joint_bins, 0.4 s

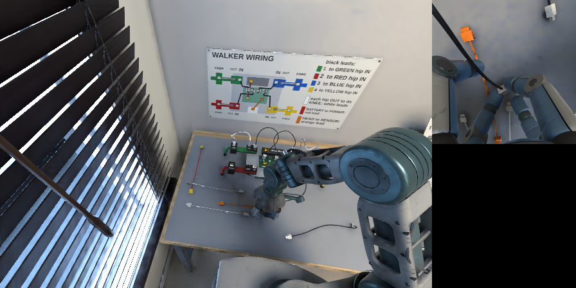R joints 69 -109 32 120 0 27 -94, 375 59 50, 0 0 -100, -70 72 0, 59, tips 0 -50 158, 13 0 159, 0 28 157, -15 0 160. Torso joints 578. Base. Camera 17 178 806, 65 13 -75, 19 -98 0

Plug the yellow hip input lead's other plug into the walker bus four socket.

129 126 121 130 129 132 148 94 128 128 128 128 128 128 128 128 128 128 128 128 128 128 128 128
